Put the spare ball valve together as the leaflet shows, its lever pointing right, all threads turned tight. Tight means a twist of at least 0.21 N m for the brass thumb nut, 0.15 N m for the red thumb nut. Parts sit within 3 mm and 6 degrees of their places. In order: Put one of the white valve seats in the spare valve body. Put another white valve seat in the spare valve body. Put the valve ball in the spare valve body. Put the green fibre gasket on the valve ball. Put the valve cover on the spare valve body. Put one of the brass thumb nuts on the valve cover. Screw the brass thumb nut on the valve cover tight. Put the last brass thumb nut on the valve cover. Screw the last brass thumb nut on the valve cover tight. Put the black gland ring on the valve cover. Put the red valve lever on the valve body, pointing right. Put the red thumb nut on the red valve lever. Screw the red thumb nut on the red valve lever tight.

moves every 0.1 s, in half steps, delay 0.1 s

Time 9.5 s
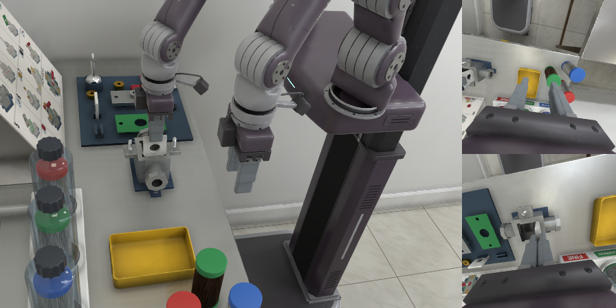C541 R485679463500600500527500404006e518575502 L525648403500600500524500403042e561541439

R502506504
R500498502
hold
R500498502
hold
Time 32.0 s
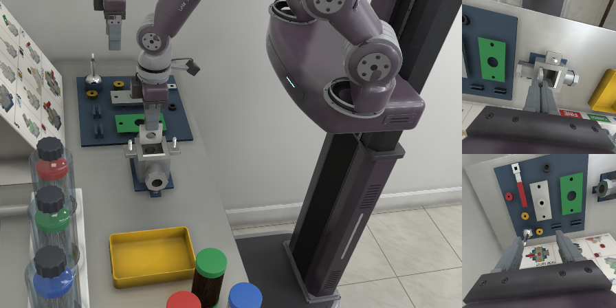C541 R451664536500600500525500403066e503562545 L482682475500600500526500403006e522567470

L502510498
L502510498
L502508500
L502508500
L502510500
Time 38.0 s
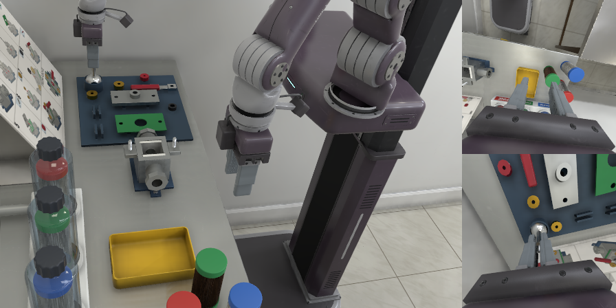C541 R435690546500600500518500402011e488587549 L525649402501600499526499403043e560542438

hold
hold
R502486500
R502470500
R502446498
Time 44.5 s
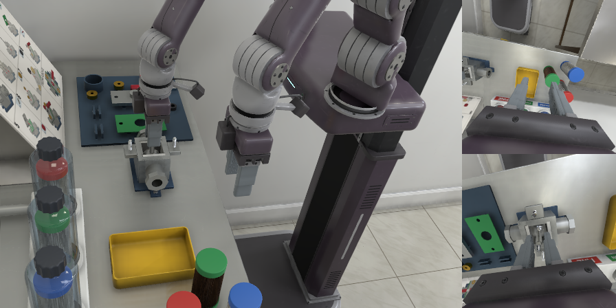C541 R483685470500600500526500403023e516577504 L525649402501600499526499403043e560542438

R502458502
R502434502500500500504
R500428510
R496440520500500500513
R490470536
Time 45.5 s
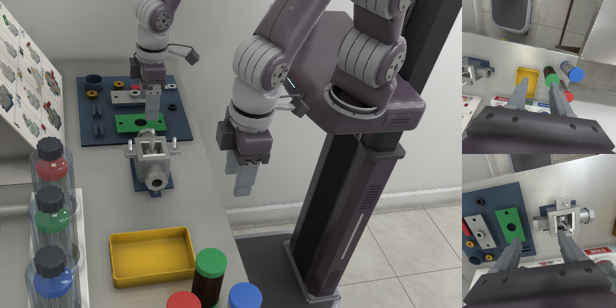C541 R477680494500600499526499403085e513568517 L525649402501600499526499403043e560542438

R478558594
R480560582502500500500
R488566556
R496572530
R500560512
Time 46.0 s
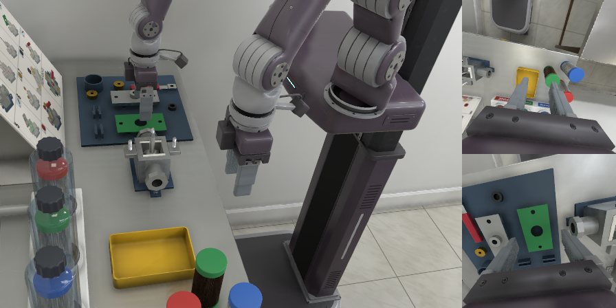C541 R473698509501600500526500403087e503578524 L525649402501600499526499403043e560542438

R502540504
R500518500
hold
R502498502
hold
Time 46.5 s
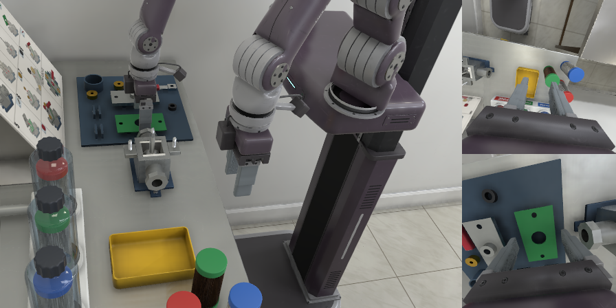C541 R473702509500600500526500403087e501583523 L525649402501600499526499403043e560542438

hold
R500502502 L502498502
R498504502
R498510502500502500500
R498516502
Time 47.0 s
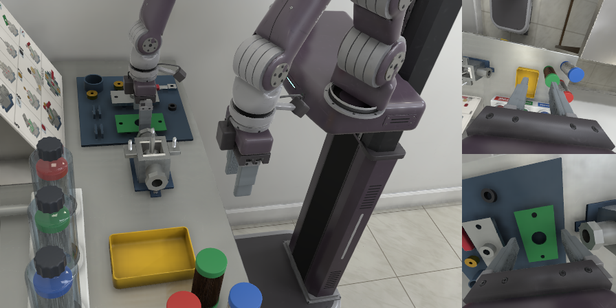C541 R472703509500600500525500403087e500584523 L525649402501600499526499403043e560542438

R498514502498502502500
R500508502
R502504502
hold
hold
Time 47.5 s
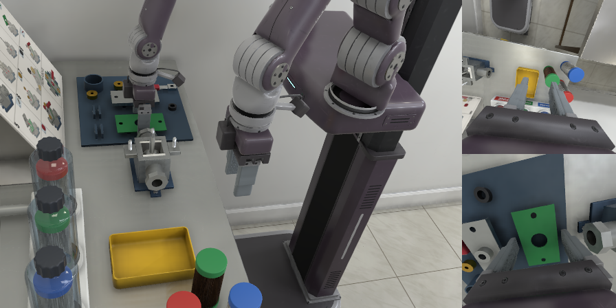C541 R472706509500600500524500403087e500586523 L525649402501600499526499403043e560542438

R500498502500500500479
hold
hold
hold
hold
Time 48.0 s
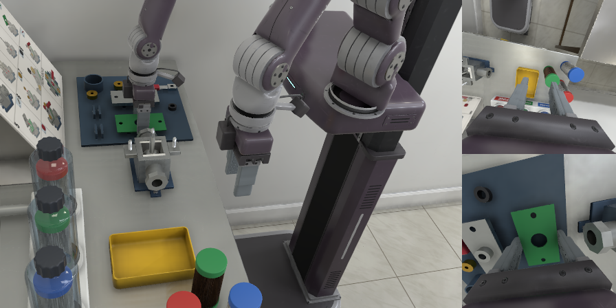C541 R472706509500600500524500403071e500586523 L525649402501600499526499403043e560542438

R502498500500500500493
R502498500500500500504
hold
hold
hold
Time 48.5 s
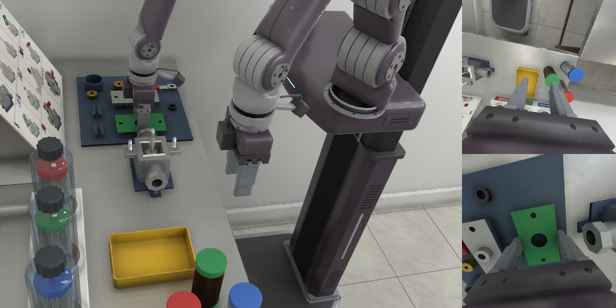C541 R472706509500600500524500403071e500586522 L525649402501600499526499403043e560542438

hold
R502486502
R502470502
R502446502
R502426496
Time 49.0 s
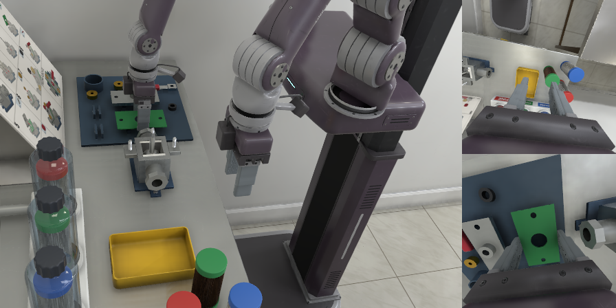C541 R472700509499600500524500403071e502581523 L525649402501600499526499403043e560542438

R508418476
R516420452
R524428426
R528438408500498498500
R530444400
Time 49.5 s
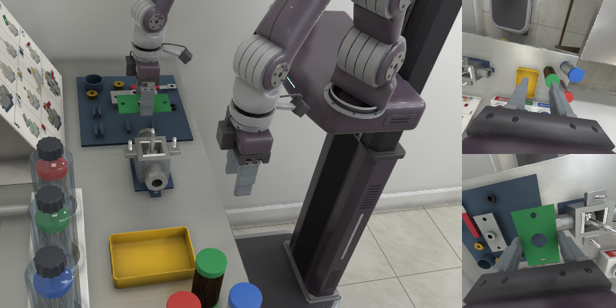C541 R476680494499600500525500403071e512568518 L525649402501600499526499403043e560542438

R530444400
R528450410
R526462424
R520488444
R514516464
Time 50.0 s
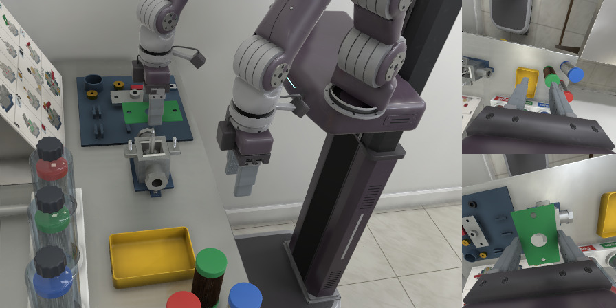C541 R482670472500600501525501403071e519567509 L525649402501600499526499403043e560542438

R506546484
R502562496
R502556502
R502536504
R502516504
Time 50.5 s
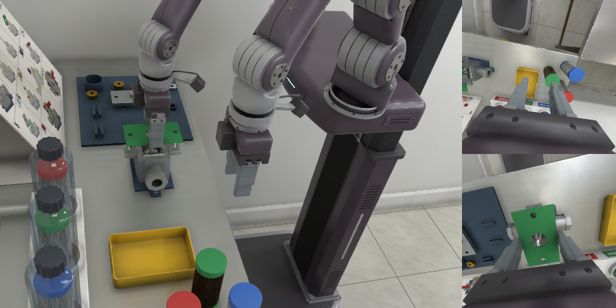C541 R483683469500600500525500403071e517576505 L525649402501600499526499403043e560542438

hold
hold
hold
hold
R502502502
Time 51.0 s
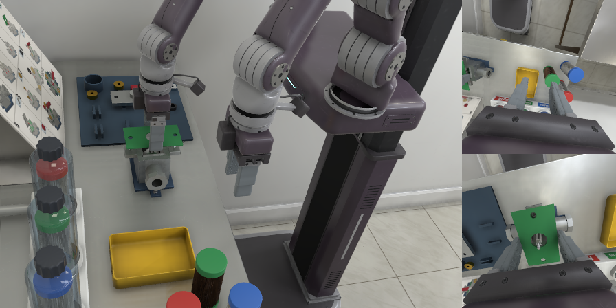C541 R483683469500600500525500403071e516576505 L525649402501600499526499403043e560542438

R502504502
R502506502
R500504502
R500506502
R502506502
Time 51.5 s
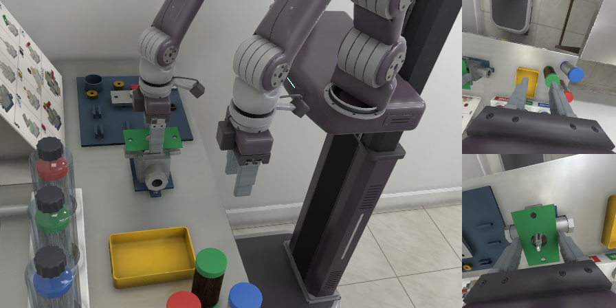C541 R483686469500600500525500403071e516578504 L525649402501600499526499403043e560542438

R502508502
R502508502
R502508502
R502508502
R502510504
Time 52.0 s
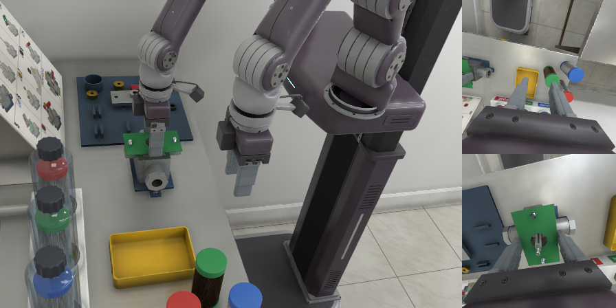C541 R483688469500600500525500403071e515580503 L525649402501600499526499403043e560542438

R502510504
R500508502
R500506502
hold
R502500502
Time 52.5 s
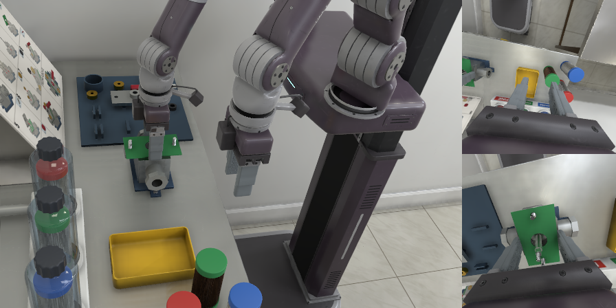C541 R483690469500600500525500403071e515581503 L525649402501600499526499403043e560542438

hold
hold
R502498502500502502515
hold
R502498502500500500500
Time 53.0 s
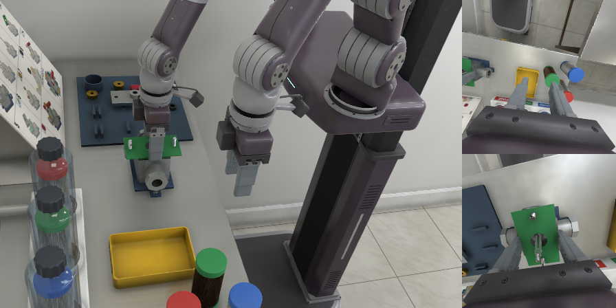C541 R483691469499600500524500403086e515581503 L525649402501600499526499403043e560542438

hold
R500496504
R500484504
R502470502
R502444502
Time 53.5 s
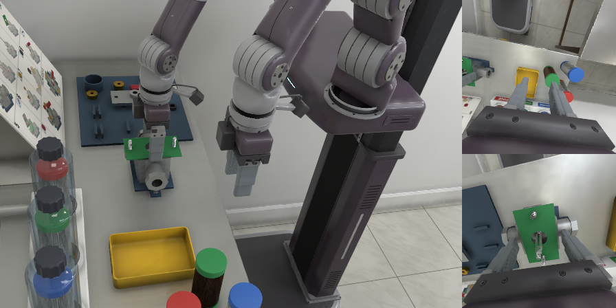C541 R483686469499600500525500403086e516579504 L525649402501600499526499403043e560542438

R502422504
R500420512
R496436524500500500497
R488466548
R480498572500500500496
